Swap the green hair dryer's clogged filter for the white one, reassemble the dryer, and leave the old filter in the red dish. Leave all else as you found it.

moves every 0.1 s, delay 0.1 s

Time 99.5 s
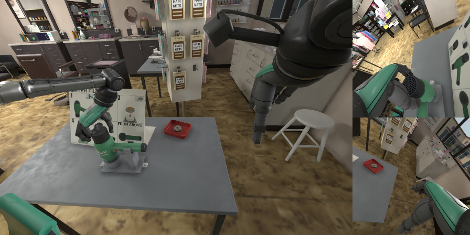C536 R541548311501600500538500593096t515488623i521606624m504606625r487607622l472604602e606513247 L425588351500600500587500549065t515493624i523413625m507413625r490460566l479461560e397527298

L500499500
hold
Lt500498500i500502500m500502500
L500500500500501500500t500495500i500505500m500505500
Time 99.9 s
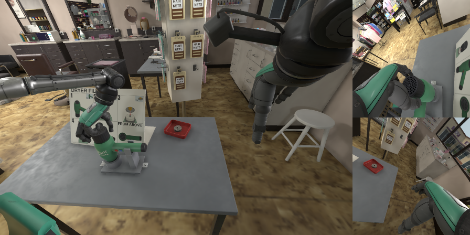C536 R541547311501600500537500593096t515488623i521606624m504606625r487607622l472604602e606513247 L425588351500600500584500555065t515493624i523413625m507413625r490460566l479461560e399525299

L500500500500502500500
L500500499500503500500t500495500i500505500m500505500
Lt499496500i500505500m500505500
L500500500500502500500t499501500i500505500m500505500
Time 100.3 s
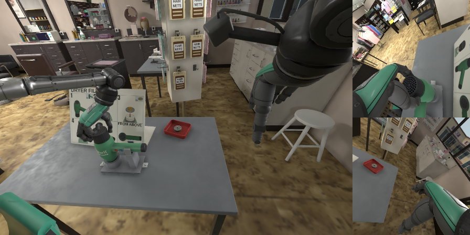C536 R541547311501600500537500593096t515488623i521606624m504606625r487607622l472604602e606513247 L425588351500600500585500552055t516489624i523418625m507418625r490460566l479461560e398525298

L500500500500503500500t500497500i500501500m500501500
L500500500500504499500t501485499i500505500m500505499r500499498l500499498
L500500500500505499500t501473496i499510499m499510498r500500497l501500497
L500500500500515500500t501470494i499514498m499514497r500500497l501500497
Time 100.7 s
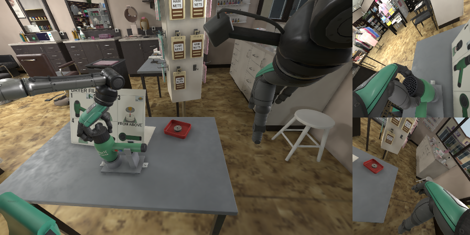C536 R541547311501600500537500593096t515488623i521606624m504606625r487607622l472604602e606513247 L425588351500600500587500548053t516487625i523420626m507420625r490460565l479461559e398526298

L500500499500528500500t501472494m499514496r500500497l501500497
L500500499500540500500t501471493i499516497m500516496r500500497
L500501499500548499500r500500497l500500498e476523476
L500501499500552499500r500500497l500500498
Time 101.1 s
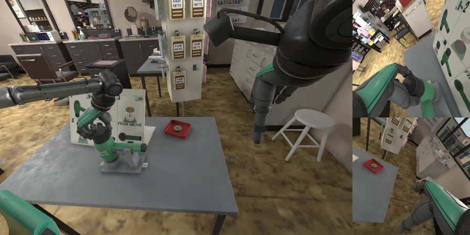C536 R541548311501600500537500593096t515488623i521606624m504606625r487607622l472604602e606513247 L425588351500600500600500504051t516486624i523420625m506420625r490460561l479461555e393528294

L500500499500552500500
L500500500500552500500r500499497l500499498e476531457
L500500500500552499500
L499500499500553499500
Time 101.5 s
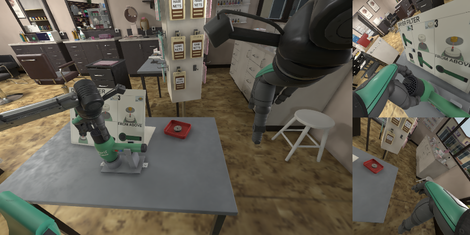C536 R541548311501600500537500593096t515488623i521606624m504606625r487607622l472604602e606513247 L425589351500600499574500433051t516486624i524421625m506420625r490460558l479460553e382542278

L499500499500553499500i499515498r500499499l500499499
L500500499501552499500
L500500499500552498500e498517470
L499500500500552498500r499499499l500499499
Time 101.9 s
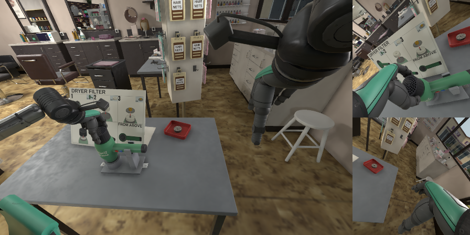C536 R541548311501600500537500593096t515488623i521606624m504606625r487607622l472604602e606513247 L425589351499600499496499400051t516486624i524420625m506420625r490459557l478459552e378554257

L499500500500552498500e500505494
L499500500500552498500
L499500500499552498500e502495520
L500500500499552499500
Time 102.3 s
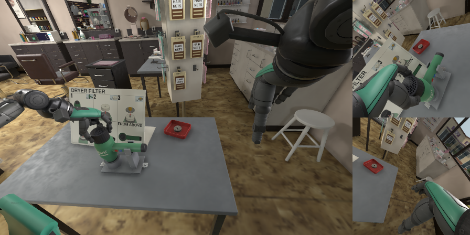C536 R541548311501600500537499593096t515488623i521606624m504606625r487607622l472604602e606513247 L425589351499600500434499425051t516486624i524420625m506420625r490458556l478458551e378554256

L500500500499552499500
L499500500499552499500
L499500501499552499500
L499500501500552500500
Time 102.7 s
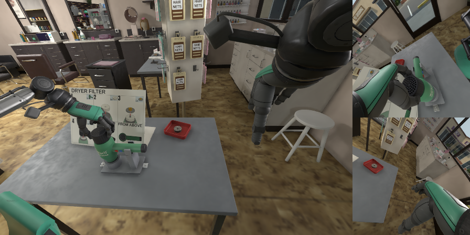C536 R541548311501600500538499593096t515488623i521606624m504606625r487607622l472604602e606513247 L425589351500600500400500493051t516486624i524420625m506420625r490458556l478458551e380547270

L500500500500552500500
L500500500500553500500
L500500500500553500500
L500500500500552500500
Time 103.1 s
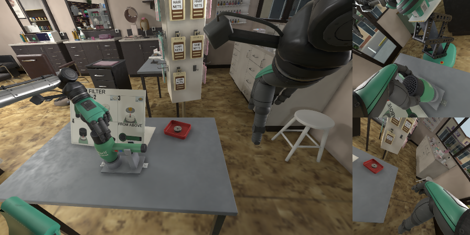C536 R541548311501600500538499593096t515488623i521606624m504606625r487607622l472604602e606513247 L425589351500600500424500566051t516486624i524420625m506420625r490458556l478458551e388535289

L500500500500551500500
L500500500500545500500
L500500500500537500500
L500500500500522500500
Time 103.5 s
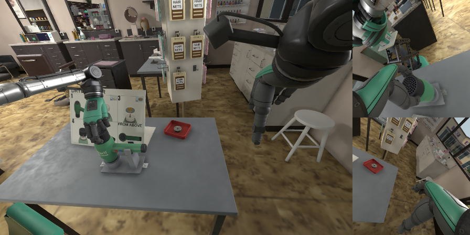C536 R541548311501600500538500593096t515488623i521606624m504606625r487607622l472604602e606513247 L425589351500600500485500599051t516486624i524420625m506420625r490458556l478458551e398531299

L500500500500508500500
hold
hold
L500499500500499500500t500483498i499509499m500509498
L500499500500498500500t500498500i500501500m500501500
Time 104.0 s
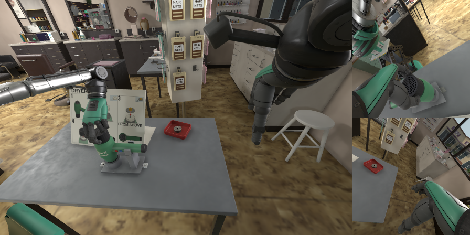C536 R541548311501600500537500593096t515488623i521606624m504606625r487607622l472604602e606513247 L425589351500600500498500600051t516486624i524421625m506420625r490458556l478458551e399531301

L500500500500497500500t500501500i500499500m500499500
L500500500500497500500t500501500i500498500m500498500
L500500500500497500500t501501500i500498500m500498500
L500500500500494500500t501502500i500497500m500498500
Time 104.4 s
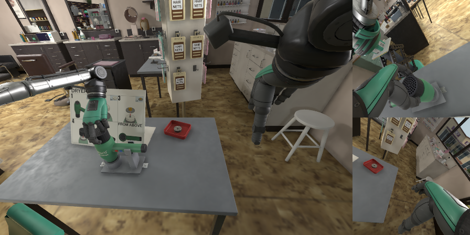C536 R541548311501600500537500593096t515488623i521606624m504606625r487607622l472604602e606513247 L425589351500600500494500600056t515489624i524418625m506418625r490458556l478458551e399531301

L500500500500483500500t500507500i500494500m500494500r500502502l500501501
L500499499500471500500t500505500r500502506l501502505
L499499499500459500500i500498500m500498500l500501503
L499500500500451500500l501501505
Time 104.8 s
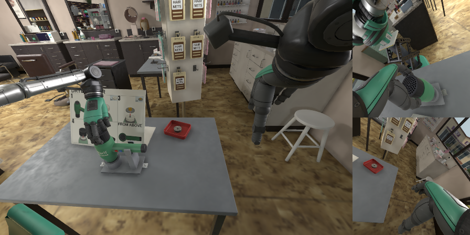C536 R541548311501600500537500593096t515488623i521606624m504606625r487607622l472604602e606513247 L425589351500600500470500596065t515494624i524413625m507413625r490460558l478459553e397532299

L499500500500448500500t500499500m500501500r500500502l501501504
L500499500500448500500r500500502
L500499499501448500500r500500502l501501502
L500499499501448500500r500500502l500500502e478521456
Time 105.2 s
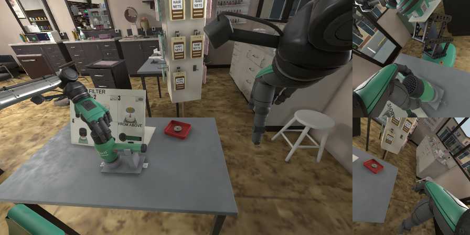C536 R541548311501600500537500593096t515488623i521606624m504606625r487607622l472604602e606513247 L425589351499600499413500550065t516494624i524413625m507413625r490460563l479461558e387537287

L500499499501448500500r500500502
L501500500500448500500r500500502e486525455
L500499500500448500500
L501499500501448500500e493517461
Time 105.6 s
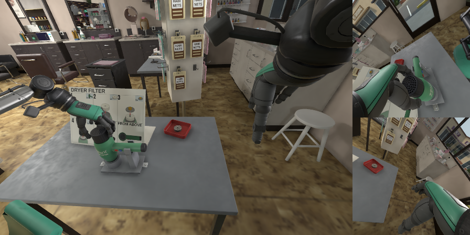C536 R541547311501600500537500593096t515488623i521606624m504606625r487607622l472604602e606513247 L425589351499600499403499475065t516493624i524413625m507413625r490460565l478461560e379546268

L500500499501448500500
L501499499500448500500e498506478
L501499499500449500500
L501499500500449501500
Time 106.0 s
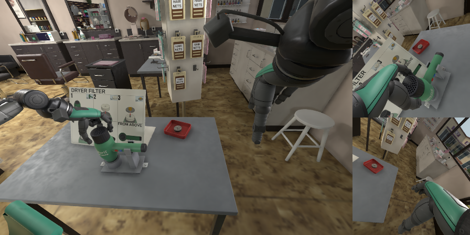C536 R541548311501600500537500593096t515488623i521606624m504606625r487607622l472604602e606513247 L425589351500600499449499414065t516493624i524413625m507413625r490460566l478461560e377551255

L501500500500449501500e501493514
L501500501500448501500
L500500501500447501500
L500500500499447501500
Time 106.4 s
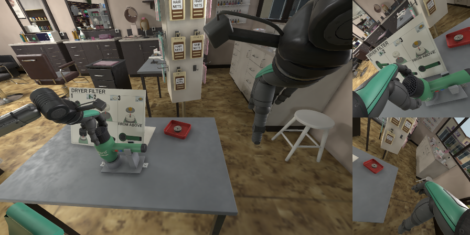C536 R541548311501600500538499593096t515488623i521606624m504606625r487607622l472604602e606513247 L425589351501600500522500403065t516493624i524413625m507413625r490460566l478461560e377548260

L500501500499447501500
L500500500499447502500
L500500500498447502500
L500500500498447501500
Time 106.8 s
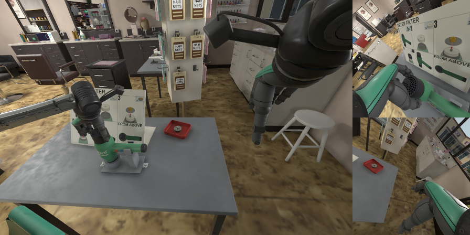C536 R541548311501600500538499593096t515488623i521606624m504606625r487607622l472604602e606513247 L425589351501600501585500447065t516493624i524413625m507413625r490460566l478461560e383540279

Re499500500 L500500499498450501500e525480536
Re500501500 L500499499499453501500e525472529
L499497500500456501500e522472521
L499498500499461501500
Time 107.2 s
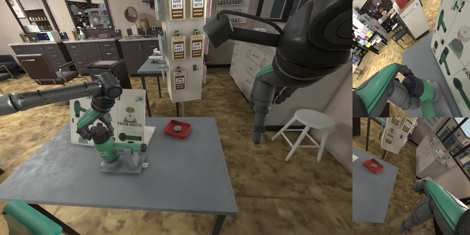C536 R541548311501600500537500593096t515488623i521606624m504606625r487607622l472604602e606512247 L425589351500600501597499526065t516493624i524413625m507413625r490460566l478461560e395528296

L500498500499473501500e512490510
hold
hold
L500500499
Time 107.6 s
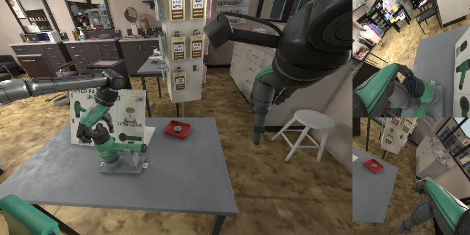C536 R541548311501600500537499593096t515488623i521606624m504606625r487607622l472604602e606513247 L425589351500600500584500555065t516493624i524413625m507413625r490460566l478461560e398527299

L500500499500500500500
L500500500t499495500i500505500m500505500
L500500500500502499500
Lt500495500i500505500m500505500
L500500500500502500500t500496500i500505500m500505500
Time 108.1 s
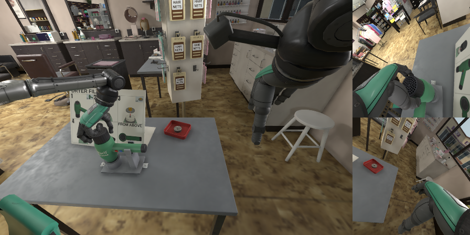C536 R541548311501600500537500593096t515488623i521606624m504606625r487607622l472604602e606513247 L425589351500600500584500554058t515490624i524417625m506417625r490460566l478461560e398527299

L500500500500503500500t500496500i500505500m500505500
L500500500500503500500t500499500i500501500m500501500
L500500500500503500500t501488499i499505500m500504499r500500499l501500498
L500500500500504500500t501477497i499510499m500509498r500500497
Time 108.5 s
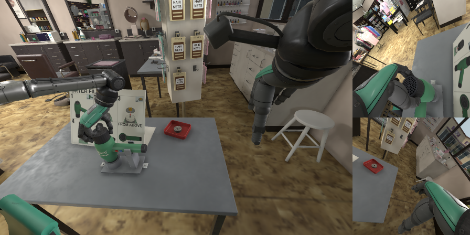C536 R541548311501600500538500593096t515488623i521606624m504606625r487607622l472604602e606513247 L425589351500600500586500551054t515489625i524420626m506420626r490460566l478461560e398527299

L500500500500512500500t502470494i499514498m500513496l501500497
L500500500500524500500r500500497
L500500499500536500500t502470493i498516497m499516496r500500497l501500497
L500500499500546499500r500500497
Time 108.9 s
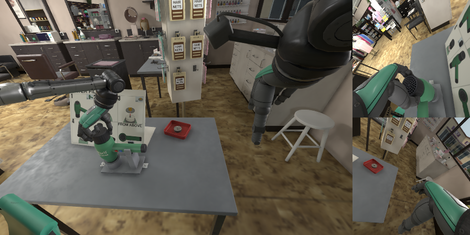C536 R541548311501600500537500593096t515488623i521606624m504606625r487607622l472604602e606513247 L425589351500600500594500533051t515486624i524420626m506420625r490460563l479461557e396528297

L500500499500551499500r500500497l500500498
L500500500500552499500t501471493r500499497l500500498
L500500500500552500500
L500500499500552499500r500499498l500499498e478533453
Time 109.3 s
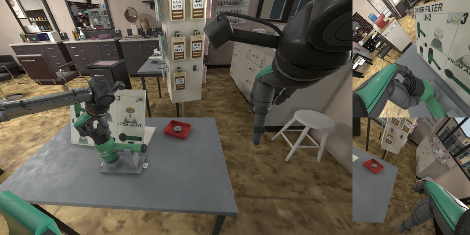C536 R541548311501600500537500593096t515488623i521606624m504606625r487607622l472604602e606513247 L425589351500600499593499463050t516486624i524420625m505421625r490460560l479461554e386537284

L500500499500552499500
L499500499501553499500
L500500499501553499500t500470494m501515497r500499499l500499499e494524457
L500500499500552499500
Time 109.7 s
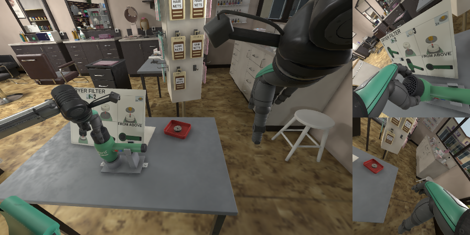C536 R541548311501600500537500593096t515488623i521606624m504606625r487607622l472604602e606513247 L425589351499600499540500408050t516486624i524421625m505421625r490459558l478460552e378549264

L499500500500552498500e499511478
L499500500500552498500t500470493m500515496r500499499l500499499e500506490
L499500500500552498500e501502504
L499500500499552498500
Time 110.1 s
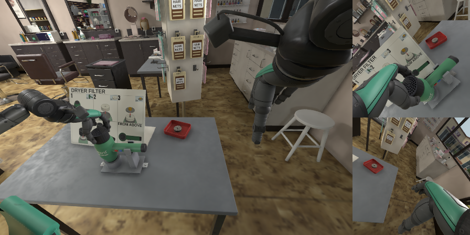C536 R541548311501600500537500593096t515488623i521606624m504606625r487607622l472604602e606513247 L425589351498600500464499407051t515486624i524421625m506421625r490458557l478459552e377554255

L499500500499552498500e503493527
L500500501499552499500
L500500501499552499500
L499500500499552499500
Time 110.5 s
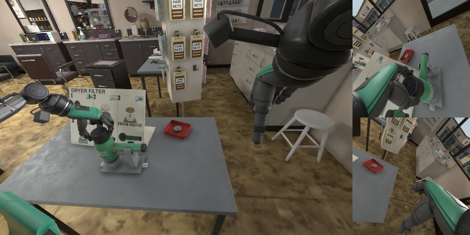C536 R541548311501600500538499593096t515488623i521606624m504606625r487607622l472604602e606513247 L425589351499600501405499468050t515486624i524421625m506421625r490458556l478458551e379548269

L499500500499552499500
L499499500499552500500
L500499501499552500500
L500500500499553500500
